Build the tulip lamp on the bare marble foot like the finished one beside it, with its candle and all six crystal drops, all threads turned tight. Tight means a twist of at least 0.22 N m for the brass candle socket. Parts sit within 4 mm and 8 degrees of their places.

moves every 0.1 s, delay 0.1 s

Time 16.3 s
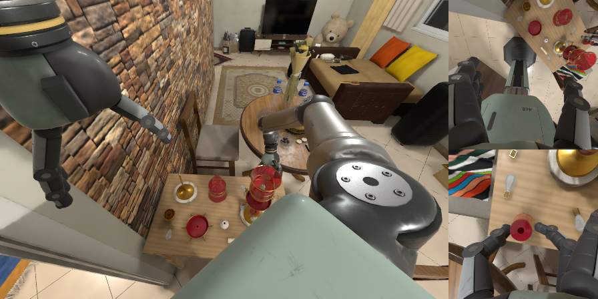C548 R562693372507591459401500483037t500472645i523600631m500527647r477600631e566573350 L460549288500600500578500562126t500576645i523426647m500426647r477426647e418478221

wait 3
Rt500503500i500502498m500497500r500502498
Rt500505500m500495500
Rm500495500
Rt500505500m500495500
Rt500504500m500495500
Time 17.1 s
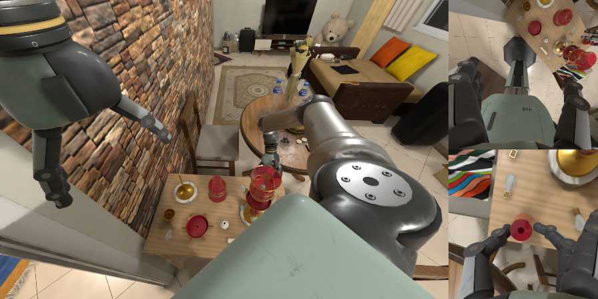C548 R562693372507591459401500483031t500475645i523600632m500523647r477600632e566573350 L460549288500600500578500562126t500576645i523426647m500426647r477426647e418478221

Rt500504500m500495500
Rt500499500m500495500
Rt500500501m500499500
Rt500513496i500501499m500482493r500501499
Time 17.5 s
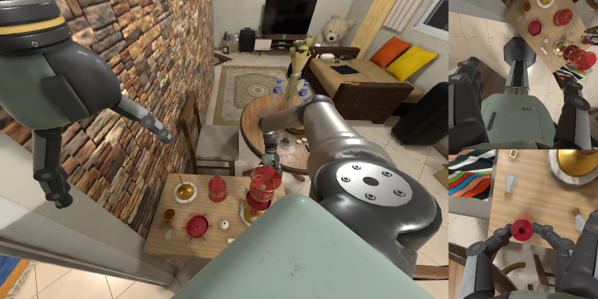C548 R562693372507591459401500483023t500478645i523600632m500519647r477600632e566573350 L460549288500600500578500562126t500576645i523426647m500426647r477426647e418478221

Rt500526488i500498501m500466481r500498501
Rt500534482i500495504m500456470r500495504
Ri500494504r500494504
R500498499i500496503m500455469r500496503
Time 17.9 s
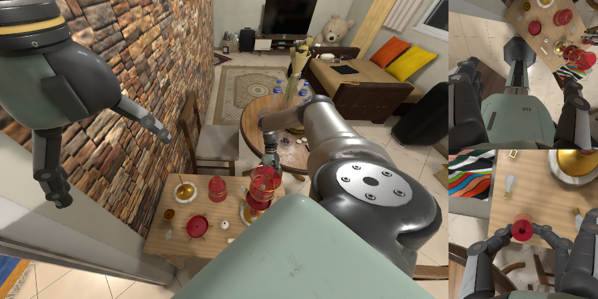C548 R562693372507591459401500483018t500480644i523595635m500516646r477595635e566573350 L460549288500600500578500562126t500576645i523426647m500426647r477426647e418478221

Ri500498502r500498502
hold
hold
Ri500499500r500499500
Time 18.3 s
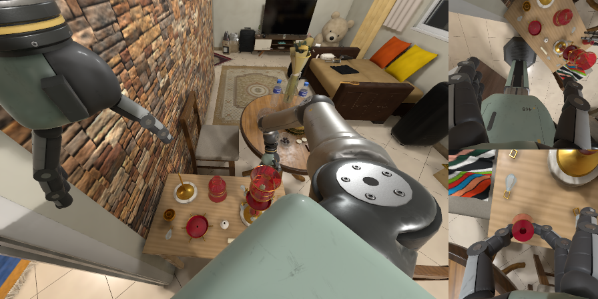C548 R562693373507591459401500483018t500481644i523589640m500517646r477589640e566573350 L460549288500600500578500562126t500576645i523426647m500426647r477426647e418478221

Ri500498501r500498501
Ri500496502r500496502
Ri500495503r500495503
R500497498
R499493498i500496502r500496502
